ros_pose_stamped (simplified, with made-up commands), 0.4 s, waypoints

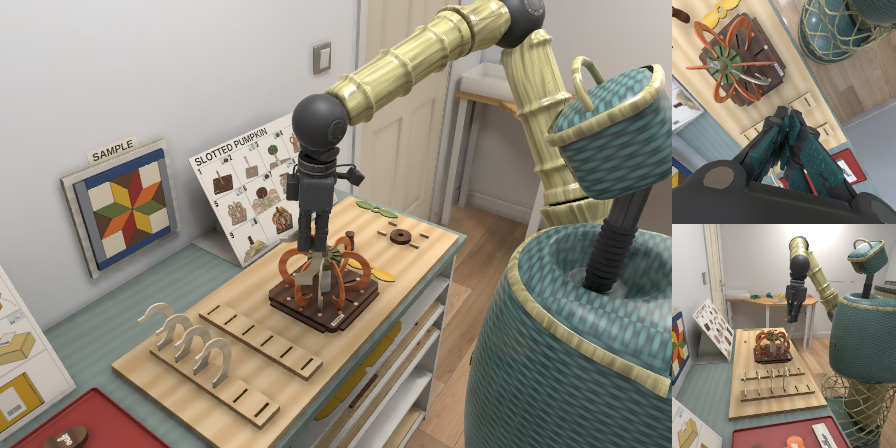R 502 124 275, 7 1 -100, -63 77 -3, 3. Camera 38 721 803, 48 -69 -54, -82 -58 2
pose: {position: {x: 0.5015, y: 0.1235, z: 0.2752}, orientation: {x: -0.337, y: 0.941, z: -0.006, w: 0.034}}
gripper: {position: 0.0034}

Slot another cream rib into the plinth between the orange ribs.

pose: {position: {x: 0.4898, y: 0.0169, z: 0.2724}, orientation: {x: -0.078, y: 0.996, z: -0.004, w: 0.052}}
gripper: {position: 0.0001}
